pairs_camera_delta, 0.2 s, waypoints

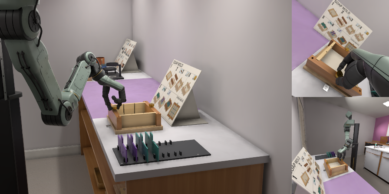R -151 45 1768, 2 97 24, 97 -7 24, 10, tips 14 35 149, 25 74 150, 8 55 99, -14 49 88. Base. Camera 559, -1 -97 -24

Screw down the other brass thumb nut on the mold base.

position x=-1 y=-1 z=+0 grip=-10 thumb thumb_x=+8 thumb_y=+8 thumb_z=-2 index index_x=-3 index_y=-7 index_z=-2 middle middle_x=+0 middle_y=+0 middle_z=-1 ring ring_x=+0 ring_y=+0 ring_z=+0 | base forward=+0 left=+0 turn_left=+0.0
